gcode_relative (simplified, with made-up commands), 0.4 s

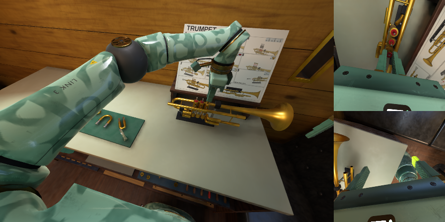R 361 -360 240, -1 0 -100, -87 -50 1, 110. L 544 -58 203, -1 0 -100, 100 1 -1, 14. Base. Head 15 48. Camera 146 20 523, 65 17 -74, 26 -97 0

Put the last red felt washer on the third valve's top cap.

T2 G91 G1 X0.6 Y-0.4 Z-6.4 A0.0 B0.0 C0.0 S9.3
